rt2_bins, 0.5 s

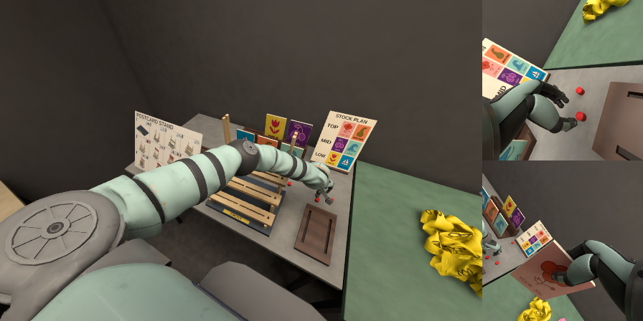R 451 -330 499, 16 5 -99, 95 25 17, 3, tips 13 31 105, 21 46 106, 6 47 106. L 567 -77 59, 0 0 -100, -86 51 0, 30, tips 13 -18 105, 20 -60 105, 5 -61 105. Base. Head 28 44. Camera 89 36 663, 60 34 -73, 47 -88 -2

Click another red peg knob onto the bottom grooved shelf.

0 128 128 128 128 128 128 255 128 128 128 128 128 128 128 128 128 128 127 96 128 128 128 161 128 128 128 128 128 128 128 128 128 128 128 128 128 128
